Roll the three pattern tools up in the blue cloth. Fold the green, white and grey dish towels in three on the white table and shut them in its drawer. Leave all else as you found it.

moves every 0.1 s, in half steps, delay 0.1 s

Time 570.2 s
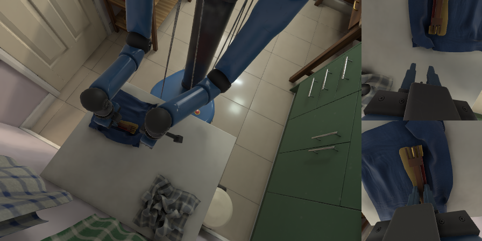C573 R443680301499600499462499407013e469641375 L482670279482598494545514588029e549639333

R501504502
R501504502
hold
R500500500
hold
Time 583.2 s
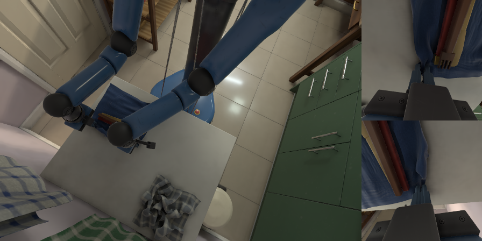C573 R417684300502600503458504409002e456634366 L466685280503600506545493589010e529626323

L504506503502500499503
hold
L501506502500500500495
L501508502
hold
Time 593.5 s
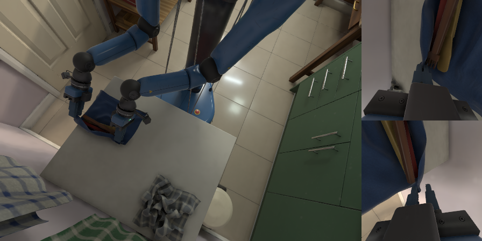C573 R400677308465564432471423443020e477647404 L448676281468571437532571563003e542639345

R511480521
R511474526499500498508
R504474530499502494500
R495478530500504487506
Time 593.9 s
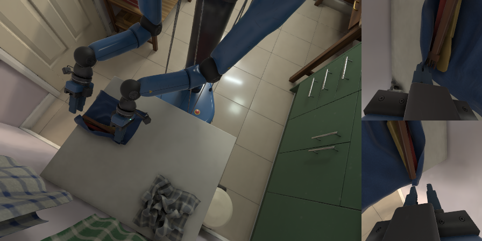C573 R402673312465564432470423443028e480647406 L448676281468571437532571563003e542639345

R483484529498506479500
R475488526496508470506
R471490526497510468500
R471490526497510468507
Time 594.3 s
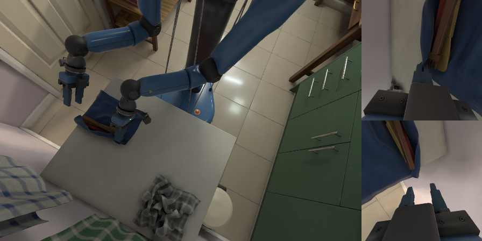C573 R399670318473568432456428446040e478647405 L448676281468571437532571563003e542639345

R471490528497510468500
R471488528498510470503
R478490522499508476500
R485494514500506482500
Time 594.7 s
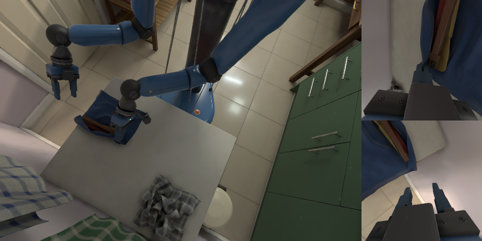C573 R392667324484572432436440452050e469646401 L448676281468571437532571563003e542639345

R493496508
hold
R500498500500500500500
hold
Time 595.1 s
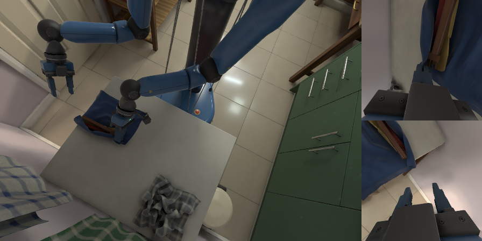C573 R390666327488573432430446454050e466646400 L448676281468571437532571563003e542639345

R500500500
L502500499
L504500498 B500499500
L505500497 B500498500
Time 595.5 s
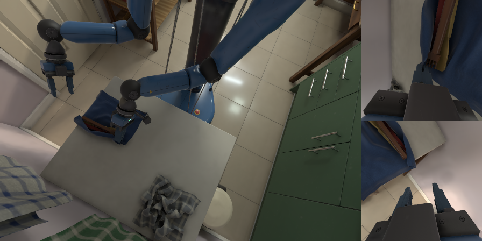C573 R390666327489573432430446454050e466646400 L448676281468571437532571563003e542640345

L507498496 B500496500
L509498495 B500494500
L511500495 B500493500
L512500494 B500492500
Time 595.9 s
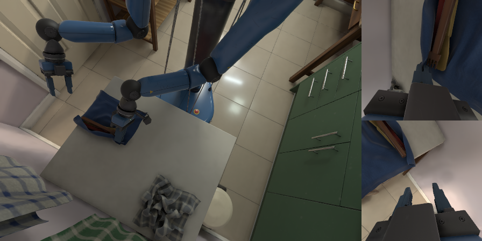C573 R388666327488573432430446454050e465646400 L449676281468571437532571563003e542640346

L518500491 B500491500
L520500490 B500490500
L520500490 B500489501
L522500491 B500488501
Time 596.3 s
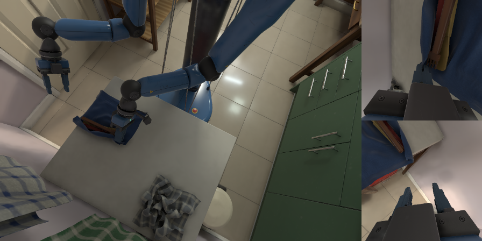C573 R385666329489573432430446454050e461646402 L449676281468571437532571563003e541641348

L523498488 B500487500
L525498487 B500486500
L527500487 B500485500
L529500486 B500485500
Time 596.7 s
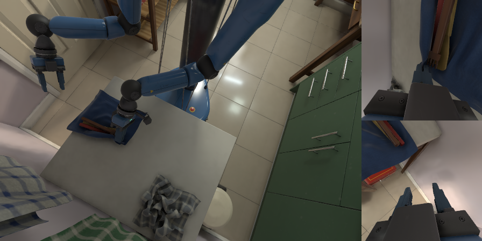C573 R379666332489573432430446454050e456646405 L449676281468571437532571563003e540642351

L529498486 B500484500
L529500486 B500484501
L529500486 B500484501
L529500486 B500484500
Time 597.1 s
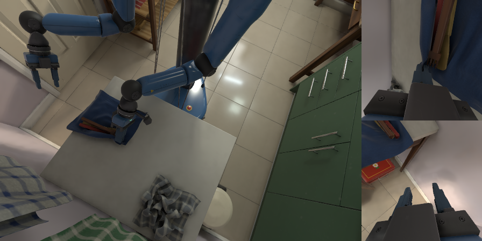C573 R373666335489573432430446453050e450646408 L449676280468570437532571563003e538644355

L530500485 B500484500
L530500485 B500484500
L530500487 B500484500
L528498488 B500484500
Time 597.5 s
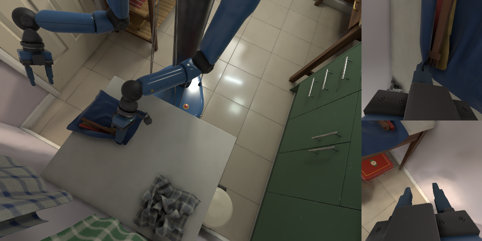C573 R367666338489573432430446453050e443646411 L449677280468571437532571563003e536645359

L527498487 B500485500
L527500487 B500486500
L525500487 B500486501
L523498488 B500487501
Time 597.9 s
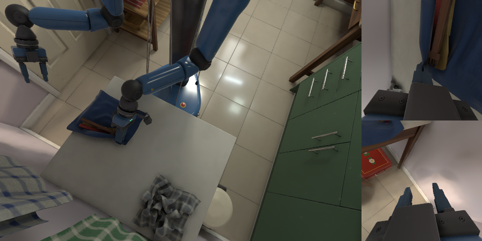C573 R361666341489573432430446453050e437646414 L449677281468571437532571563003e533645363

L521500489 B500488500
L520500490 B500490500
L518500491 B500491500
L516500492 B500492500
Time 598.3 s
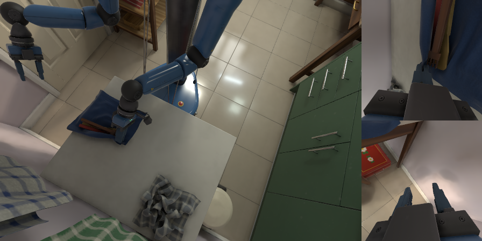C573 R356666343489573432430446453050e432646416 L449676280468571437532571563003e531646366

L514498493 B500492500
L511498495 B500494500
L507500496 B500495500
L505500497
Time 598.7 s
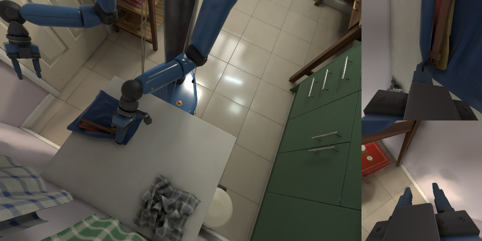C573 R354666344489573432430446453050e429646418 L449676280468571437532571563003e529646368

B500498500
L504500498
hold
hold
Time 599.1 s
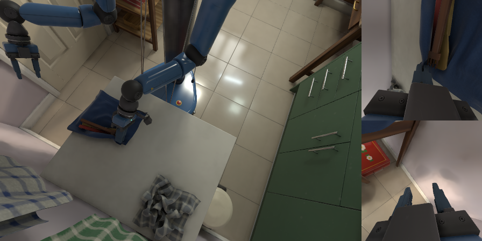C573 R353666345489573432430446453050e428646418 L449677280468571436532571563003e529646368

hold
R500502500 L500498500
R500506500e500508500 Le499508498
R500514500e500516500 Le499516498
R500518500e500522500 Le496520497
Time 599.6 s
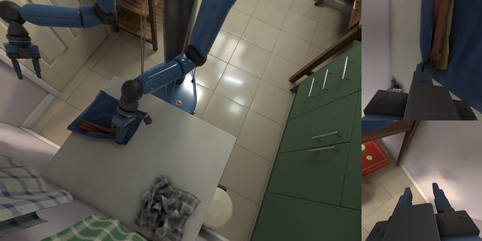C573 R353667345489573432430446453050e428646418 L449676280468571436532571563003e529647368

R500524500e500524500 Le496524497
R500528500e500530500 Le496530496
R500532500e500536500 Le493534495
R500536500e500538500 L500496500e492536493
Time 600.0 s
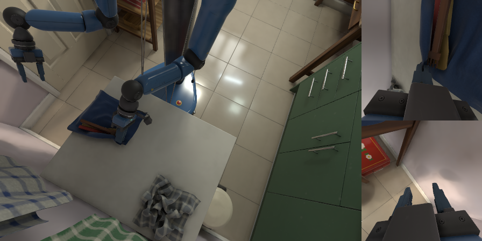C573 R353673345489573432430446453050e428652418 L449676280468570436532571563003e528652368

R500538500e500540500 Le492538493
R501540502e500540500 Le491538491
R501540502e500540500 L500500500e489538492
R500540500e500540500 Le488538490
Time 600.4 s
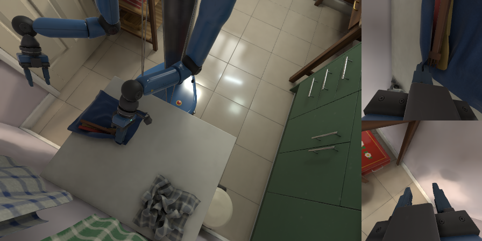C573 R353683345489573432430446453050e428661418 L449676280468571437532571563003e526660366

R500538500e500540500 Le488538490
R500534500e500538500 L500500500e488534490
R500532500e500534500 Le489530492
R500528500e500528500 L500500500e489526492
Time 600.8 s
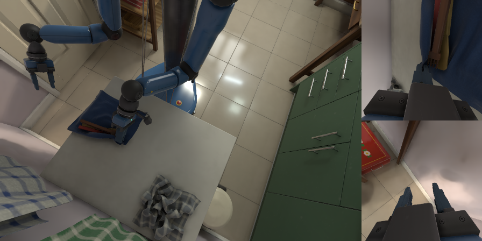C573 R353691345489573432430446453050e428669418 L449676280468571437532571563003e523669364

R500522500e500524500 Le492522493
R500516500e500518500 Le493516495
R500512500e500512500
L500500500
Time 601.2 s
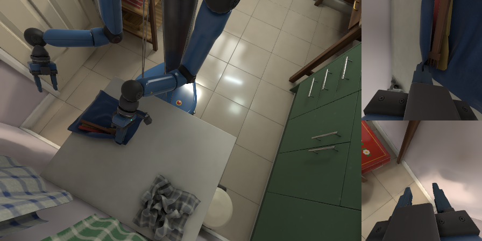C573 R353696345489573432430446453050e428675418 L449676280468571437532571563003e522673363

hold
hold
hold
hold
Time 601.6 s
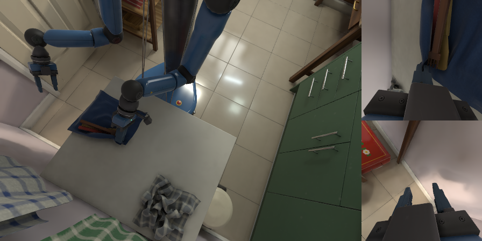C573 R353696345489573432430446453050e428675418 L449676280468571436532571563003e521674362

hold
hold
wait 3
R504504496499504494500
R507506492499508485503
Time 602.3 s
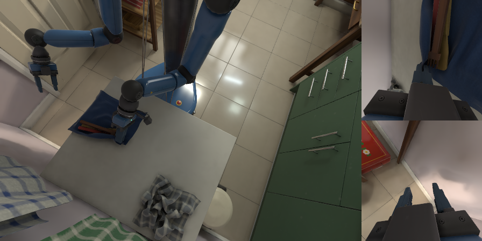C573 R353696345489573432429446454050e428675418 L449676280468571436532571563003e521674362

R510508488499510476500
R511510486498514470505
R512512483499516467500
R513510482499516467500
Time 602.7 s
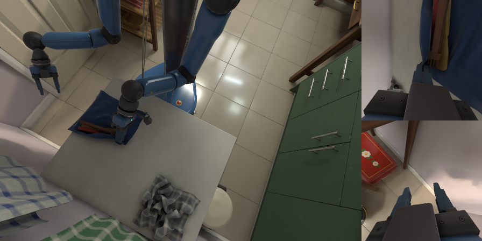C573 R355699342497574432416461462055e426675417 L449676280468571436532571563003e521674362

R513510482498516470500
R513510482498516470504
R513510482499514467500
R513508482499514467500
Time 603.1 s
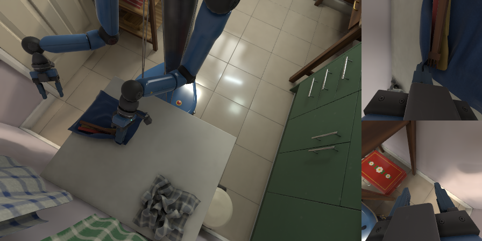C573 R358701338507572431405483473059e424674415 L449676280468571436532571563003e521674362

R513506485502516468500
R513508487504516467500
R515506486504514467500
R514506484505514469500
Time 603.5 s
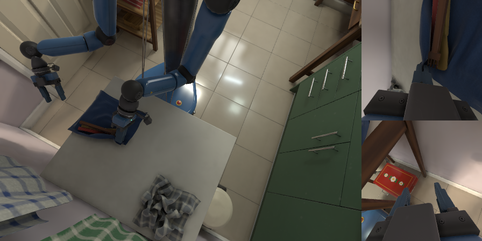C573 R361703335516571431402506483059e421673413 L449676280468571436532571563003e521674362

R513504485506514468500
R513504487506514468500
R513504487505514469500
R515504486505514466500
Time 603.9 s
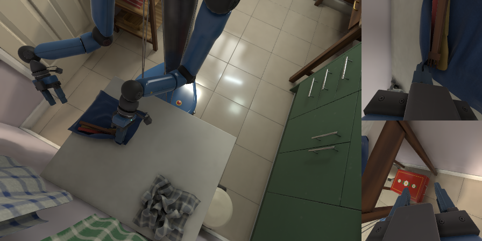C573 R364704331527568432406533496059e418672411 L449677280468571436532571563003e521674362

R515502486505514466500
R513500487506514468500
R514500488509512469500
R514500488512512470500
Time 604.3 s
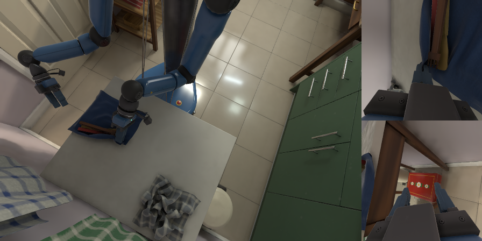C573 R367705328536563431418556508059e415671409 L449677280468571436532571563003e521674362

R514500488513512469500
R514498488511512468500
R514498488511512468500
R513498489513512469500
